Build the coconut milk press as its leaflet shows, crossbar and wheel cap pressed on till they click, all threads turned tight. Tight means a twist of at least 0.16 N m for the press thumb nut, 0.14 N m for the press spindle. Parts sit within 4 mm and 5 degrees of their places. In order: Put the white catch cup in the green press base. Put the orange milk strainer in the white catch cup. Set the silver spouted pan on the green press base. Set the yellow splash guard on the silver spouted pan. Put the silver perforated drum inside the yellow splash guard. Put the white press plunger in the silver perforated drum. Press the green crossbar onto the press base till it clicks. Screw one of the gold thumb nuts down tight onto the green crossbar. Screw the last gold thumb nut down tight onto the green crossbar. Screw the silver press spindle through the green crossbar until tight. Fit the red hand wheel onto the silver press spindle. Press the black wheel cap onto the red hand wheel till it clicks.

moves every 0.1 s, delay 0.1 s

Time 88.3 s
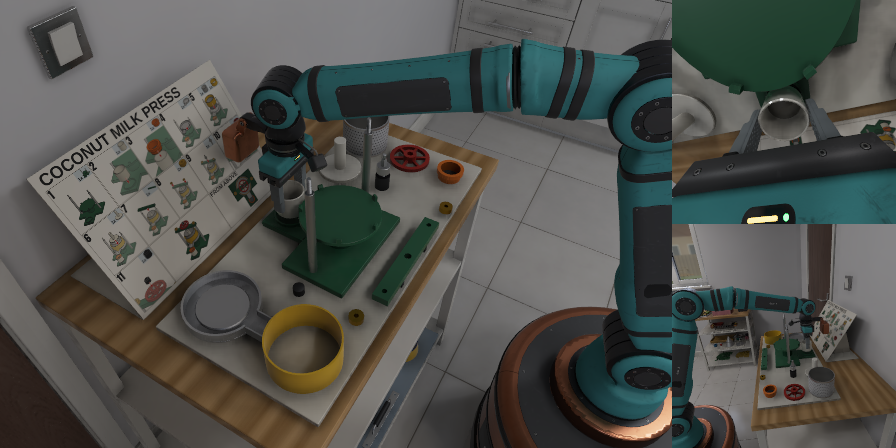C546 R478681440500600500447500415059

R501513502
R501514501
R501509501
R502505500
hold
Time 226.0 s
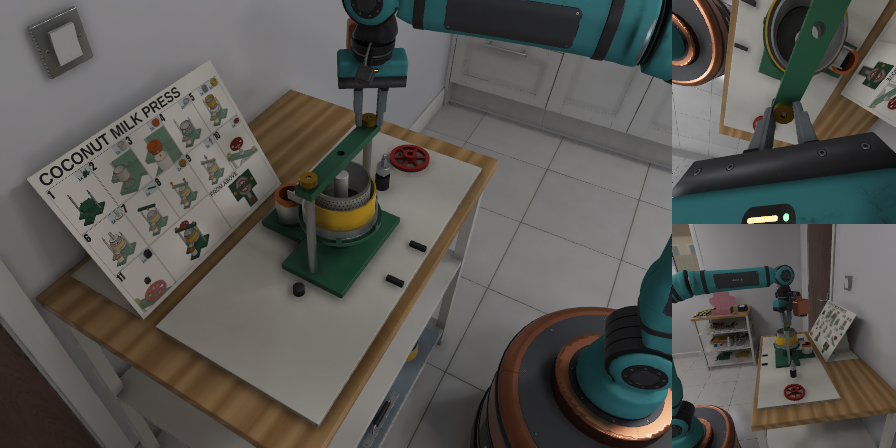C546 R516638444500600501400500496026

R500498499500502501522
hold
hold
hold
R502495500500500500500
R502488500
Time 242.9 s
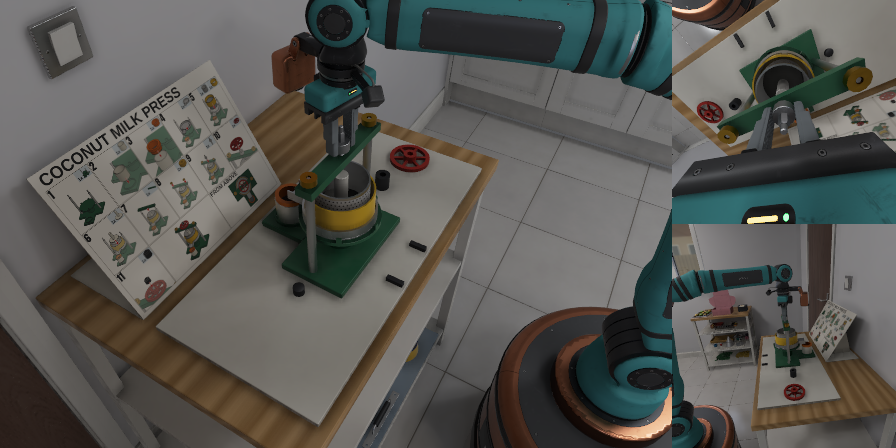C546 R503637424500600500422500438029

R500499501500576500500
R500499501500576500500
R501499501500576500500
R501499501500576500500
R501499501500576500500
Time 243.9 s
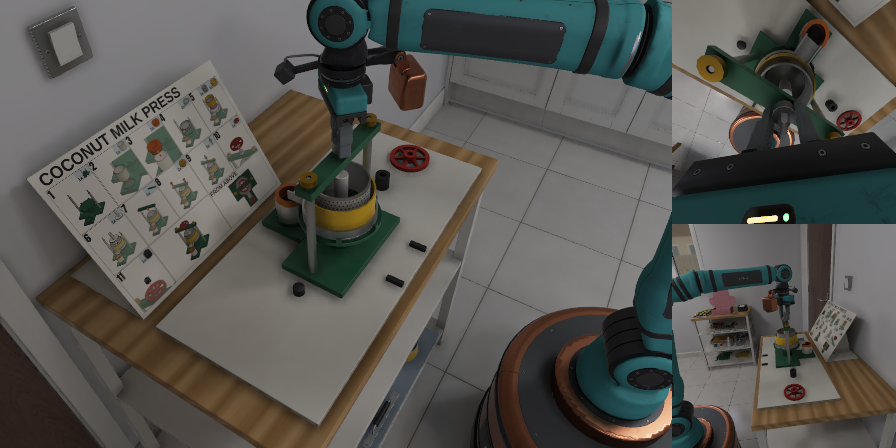C546 R503637424500600500482500598029

hold
hold
hold
R501498501500477500511
R501498501500454500500
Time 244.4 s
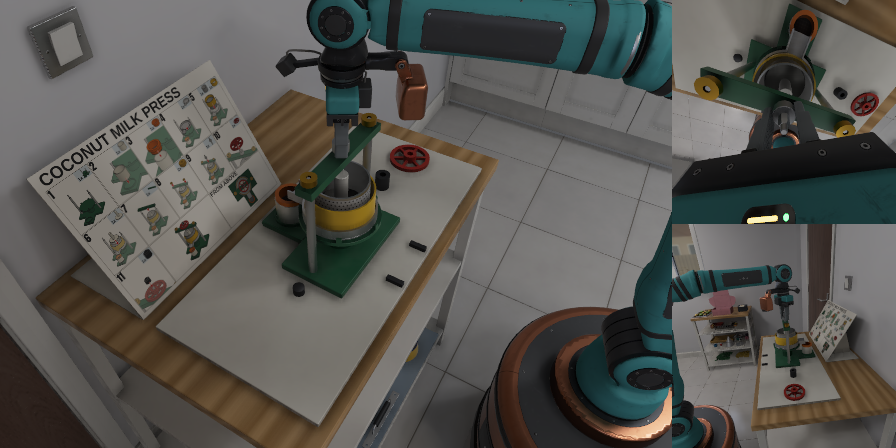C546 R503637424500600500499500600029

R501498501501434500500
R501499500501427500500
R501499499501425500500
R501499499501424500500
R501499500501424500500
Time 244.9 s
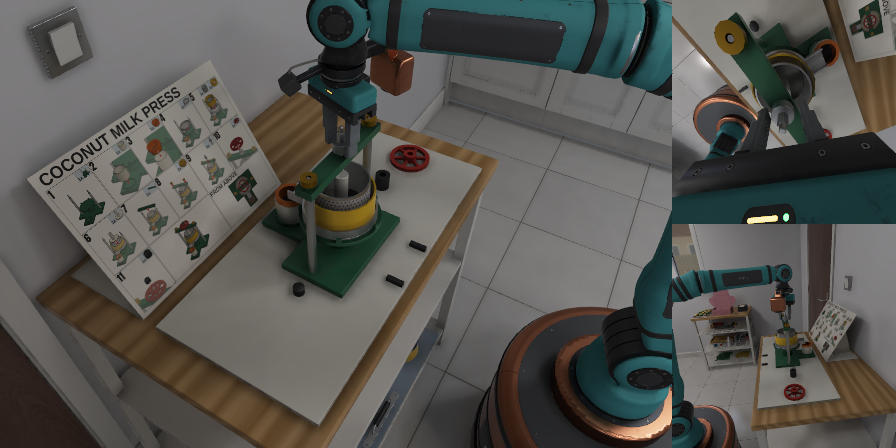C546 R503637424500600500429500570040

R501499500500425500500
R502498500500425500500
R501498500500425500500
R501498500500424500500
R501499500500424500500
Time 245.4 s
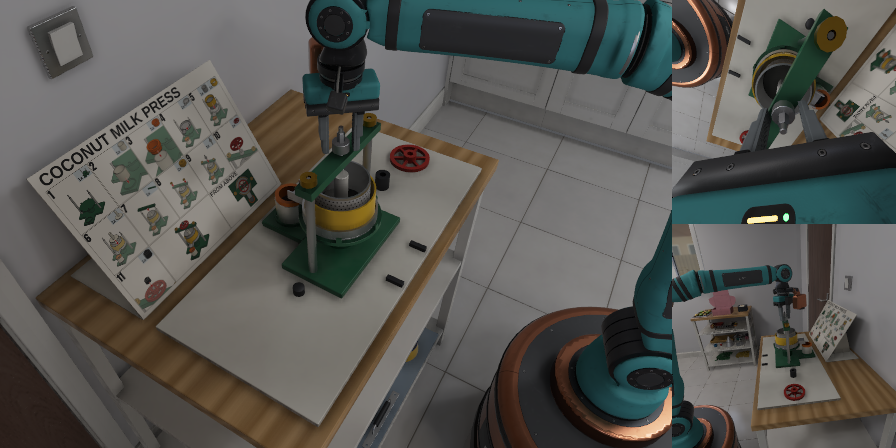C546 R503637424500600500403500474040

R502499500500424500500
R502499500500425501500
R502498500500425501500
R502498500500425501500
R501499500500424500500
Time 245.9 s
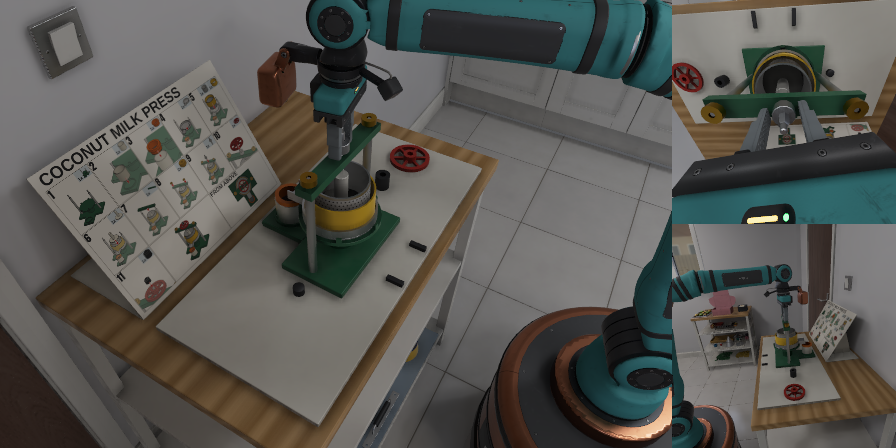C546 R503637424500600500473500404040

R501499500500424500500
R501499500500424500500
R502498500499425500500
R502498500499425500500
R502498500500425500500
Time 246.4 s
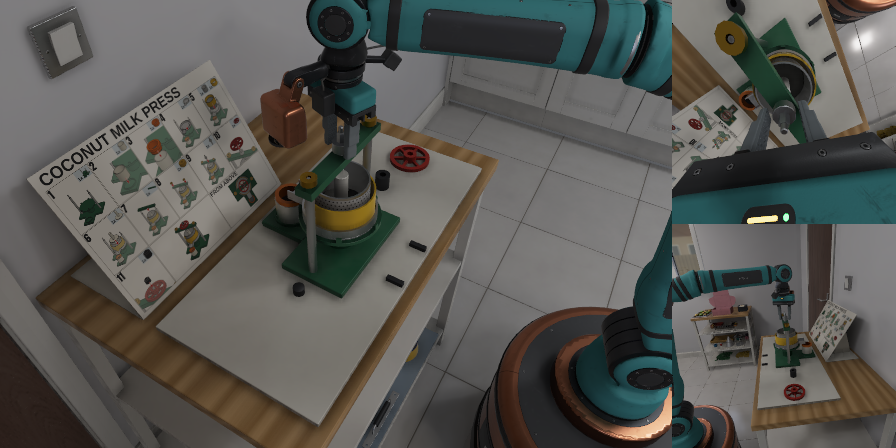C546 R503637424499600500570500429040

R501499500500424500500
R501499500500424500500
R501499500500424500500
R502499500500425500500
R502499500500425500500
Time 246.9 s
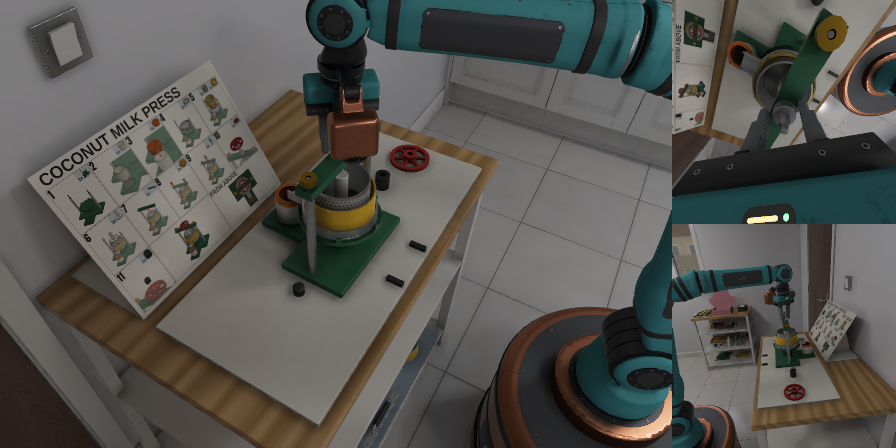C546 R503637424500600499597500524040

R502498500500429500500
R501498501500448500500
R501498501501470500500
hold
R502499500
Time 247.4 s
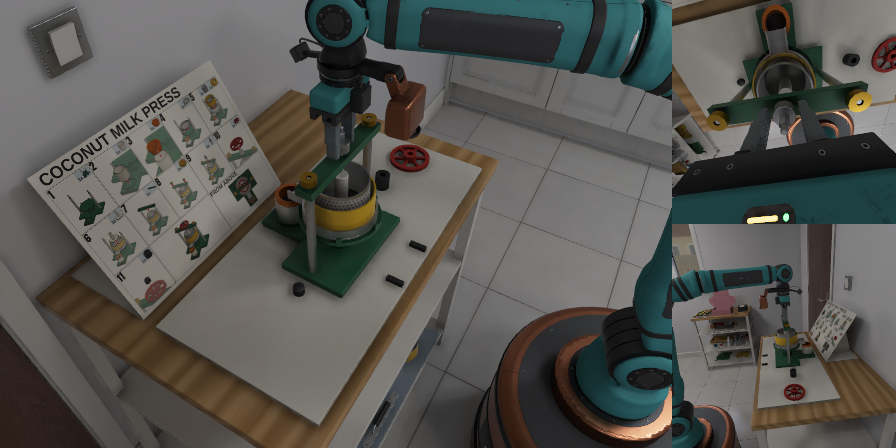C546 R503637424500600499546500589040

hold
hold
R502499500500523500460
R501499500500546500500
R501499500499566500500
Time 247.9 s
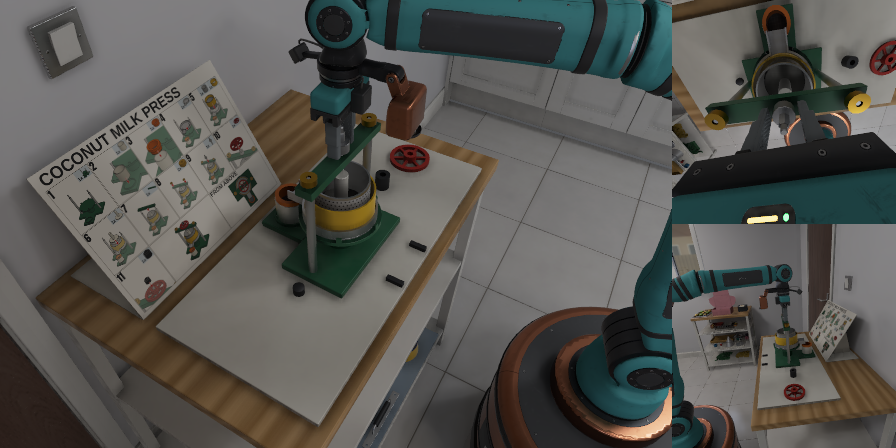C546 R503637424501600500552500586029

R502499500499574500500
R502499500499575500500
R502499500500576500500
R502499500500576500500
R502499500500576500500
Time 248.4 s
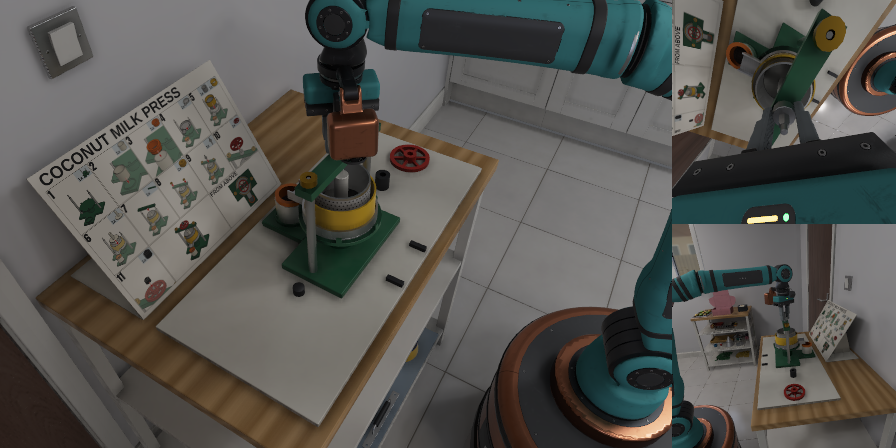C546 R503637424500600500600500503029

R502499500500576501500
R502499500500575501500
R502499500500575501500
R502499499500575500500
R502499499500576500500
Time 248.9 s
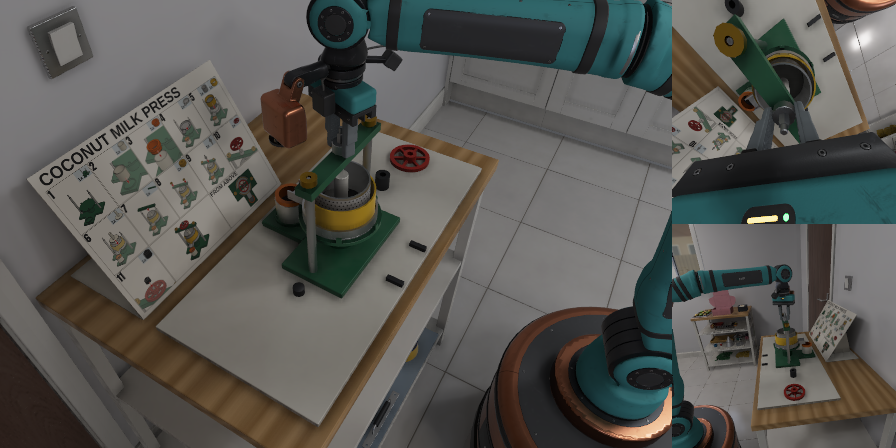C546 R503637424500600500553500415029

R502499499500576500500
R502499499500576500500
R502499499500575500500
R501499499500575500500
R501499499500575500500
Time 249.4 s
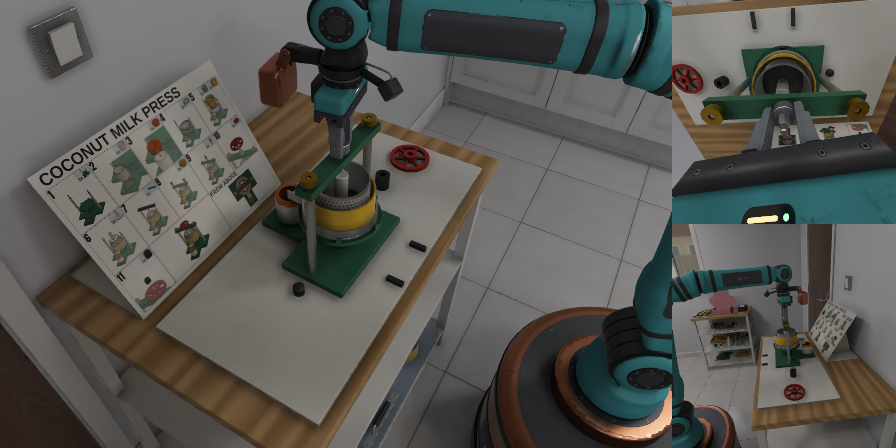C546 R503637424499600500454500411029

R501499499500576500500
R501499499500576500500
R501499499500576500500
R501499499500575500500
R501499500500575500500
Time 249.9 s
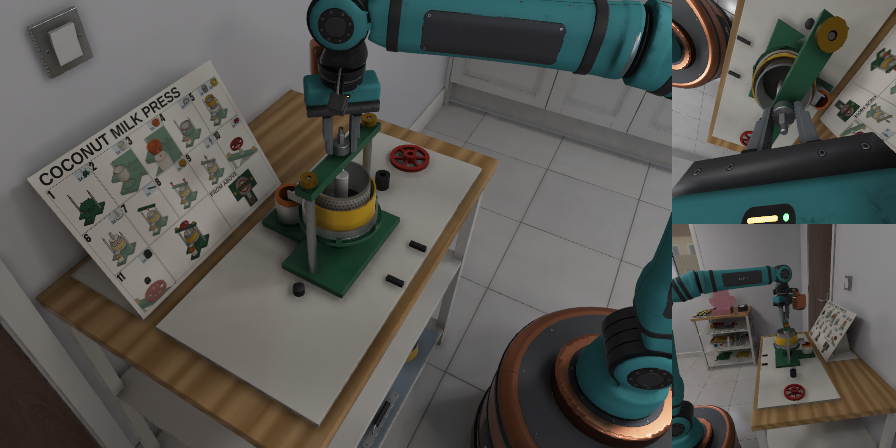C546 R503637424500600501400500495029

R501499500500575500500
R501499500500576500500
R501499500500576500500
R501499500500576500500
R501499500500572500500
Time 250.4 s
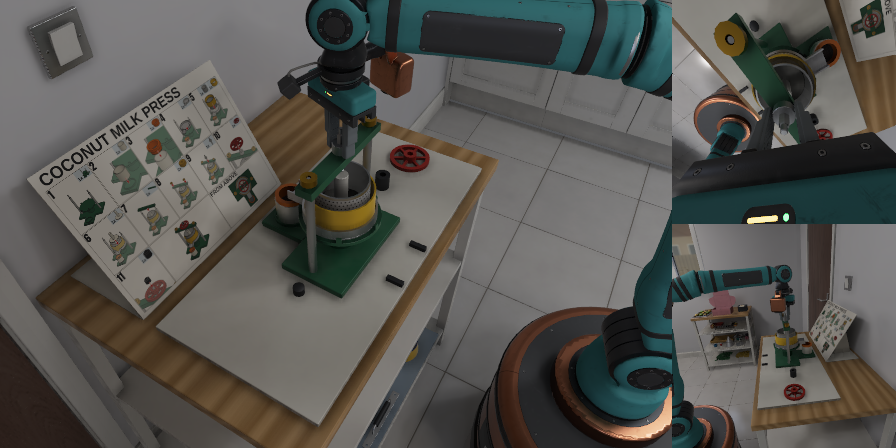C546 R503637424500600501445500584029

R501499500500552500500
R501499500500530500500
hold
hold
hold
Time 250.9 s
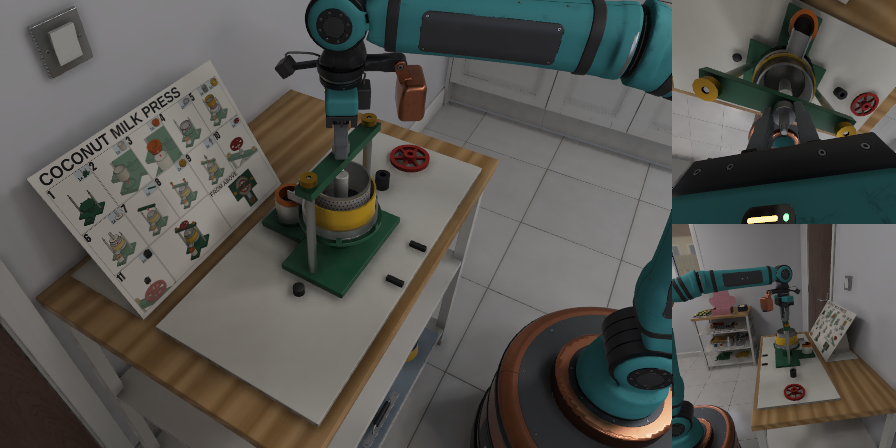C546 R503638424501600500499500600029

hold
R501498500500477500511
R501498500500453500500
R501498500500433500500
R502499500500426500500
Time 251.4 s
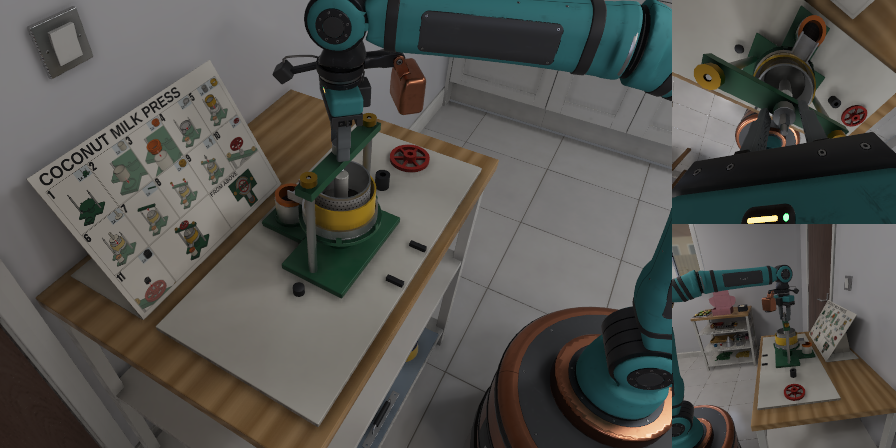C546 R503637424501600500472500596040

R502499500500425500500
R502499500500425500500
R502499500500425500500
R502499500500424500500
R502499500500424501500
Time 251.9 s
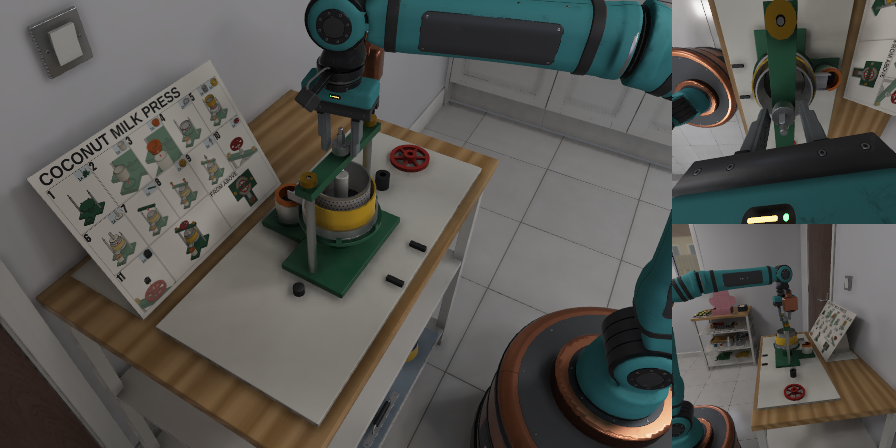C546 R503638424501600500403501525040

R502498500500424501500
R502498500500425501500
R501498500500425501500
R501499500500424501500
R501499500500424500500
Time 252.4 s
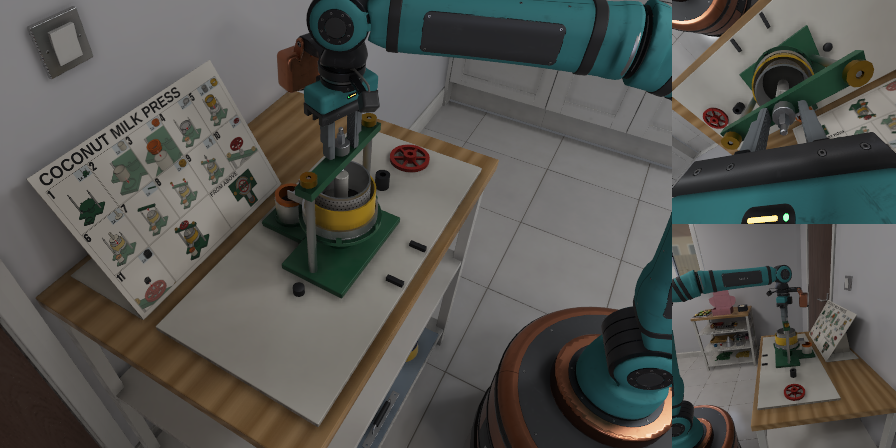C546 R503638424500600500429500429040

R502499500500424500500
R502498500500425500500
R502498500500425500500
R502498500500424500500
R501498500499424500500
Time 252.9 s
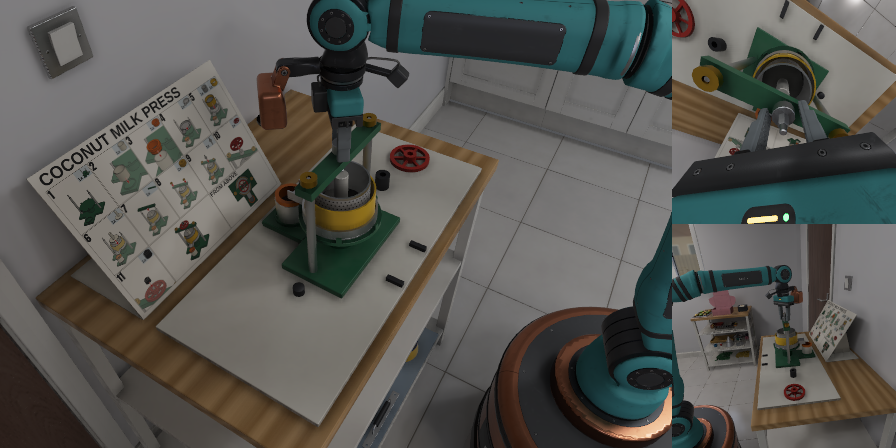C546 R503638424500600500525500403040

R501499500499424500500
R501499500499425500500
R502499500500425500500
R502498500500424500500
R502498500500424500500
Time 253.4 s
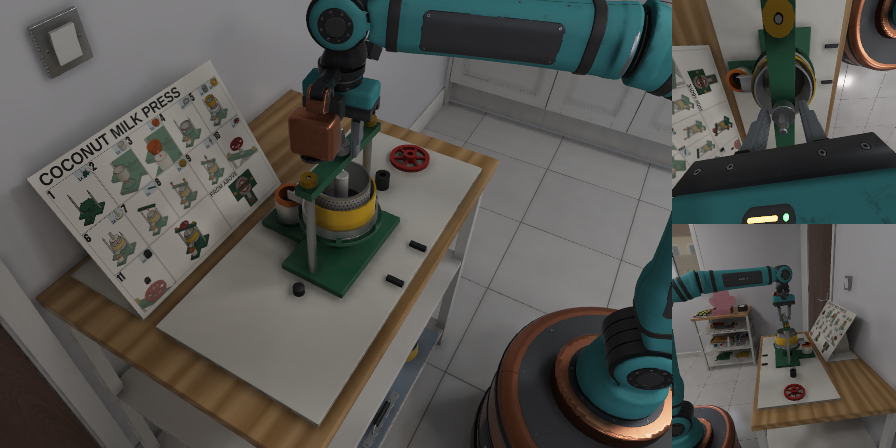C546 R503638424500600499596500473040

R501499501500424500500
R501499501500425500500
R501499501500425500500
R502498500500428500500
R502499500500447500500
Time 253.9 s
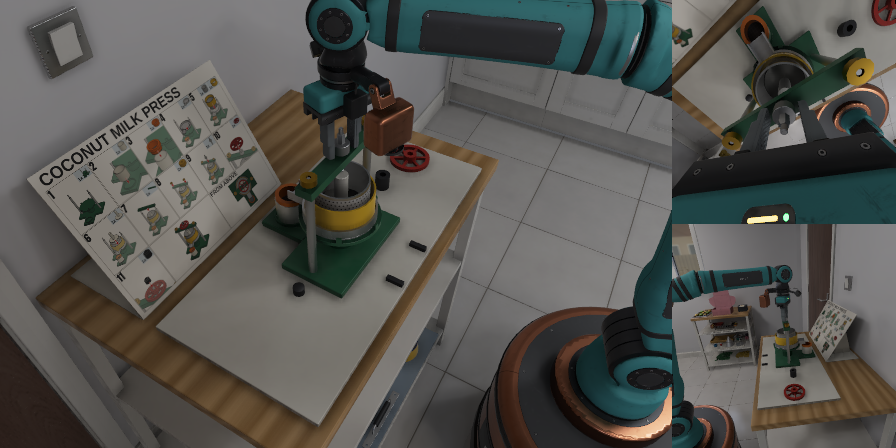C546 R503638424500600500572500569040

hold
R501499500
hold
hold
R502498500500500500500
hold
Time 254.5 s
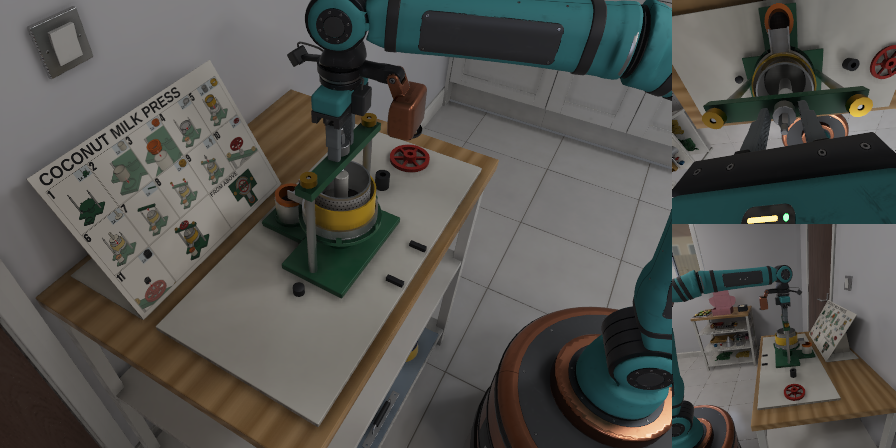C546 R503638424501600500543500590040

R502499500500512500460
R501499500500534500500
R501499500500556500500
R501499500500570500500
R501499500500574500500
R501499500500576500500
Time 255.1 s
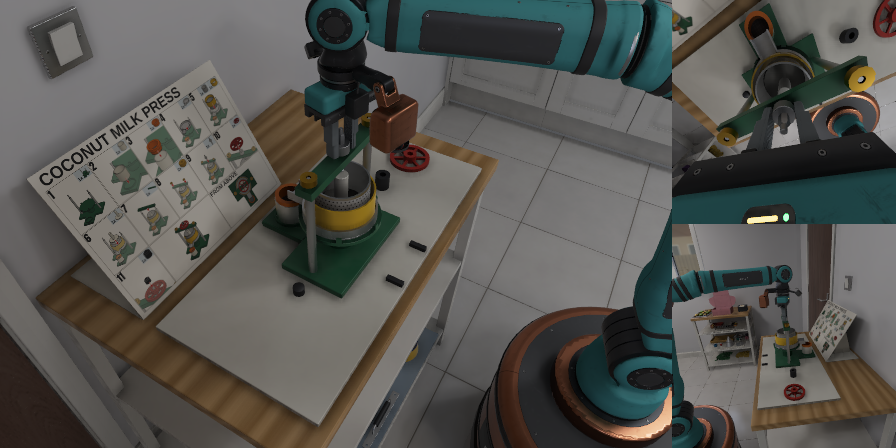C546 R503638424501600499579500561029

R501499500500576500500
R501499500500576500500
R501499500500575500500
R501499501500575500500
R501499501500575500500
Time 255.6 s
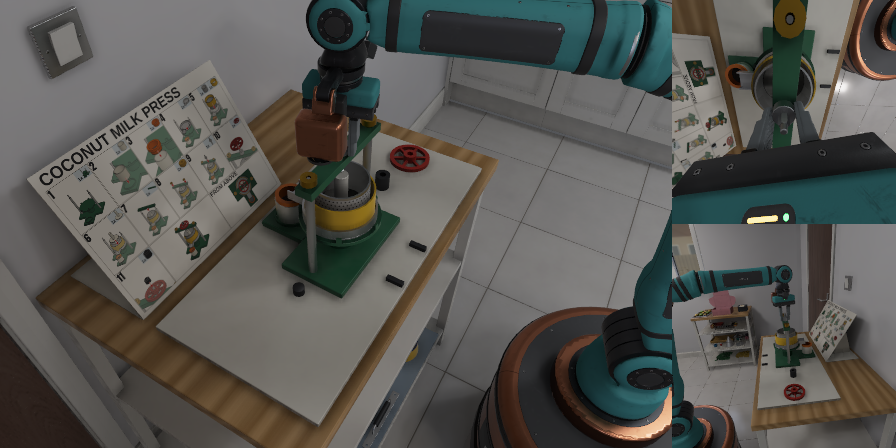C546 R503638424500600499593500463029

R501499501500576500500
R502499500500576500500
R502499500500576500500
R502499500500576500500
R502499500500576500500
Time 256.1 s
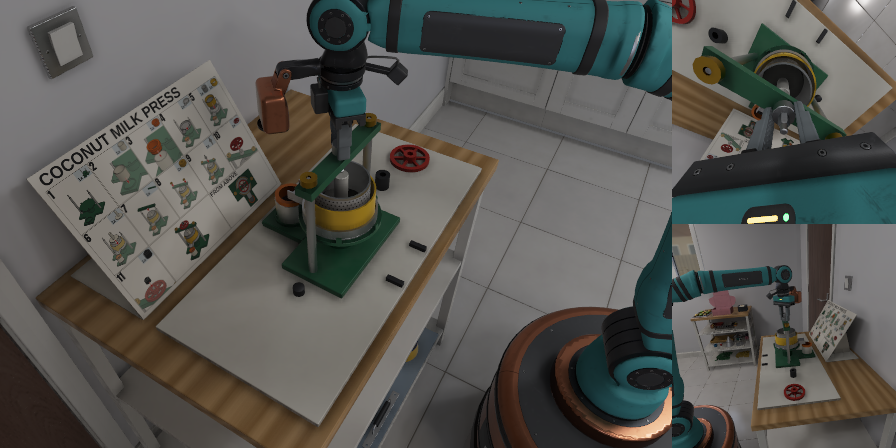C546 R503638424499600500515500401029

R502499500500575500500
R502499500500575500500
R502499500500575500500
R502499500500576500500
R502499500500576500500
